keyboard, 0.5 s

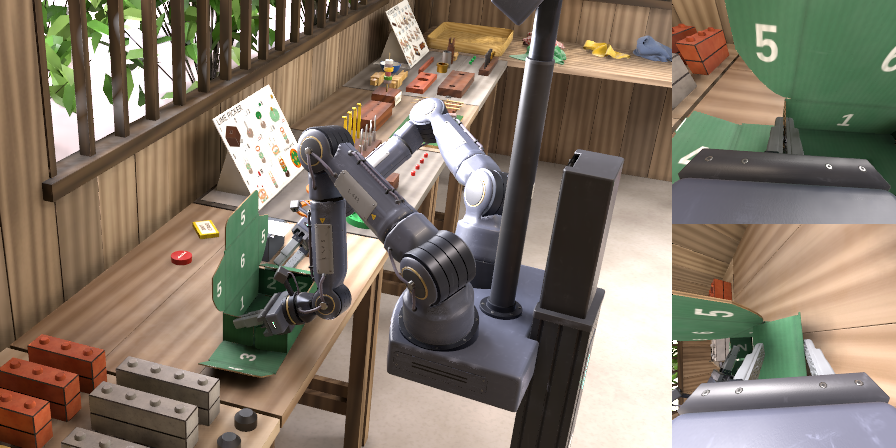R -77 960 1802, -61 60 -52, 19 75 64, 57. L -153 969 1553, -87 43 25, 27 0 96, 2. Base. Camera 1030, 2 42 91, 100 -6 0

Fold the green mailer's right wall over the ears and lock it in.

R> a16 r11 s36 i15 e5 j1 x1 L> x2
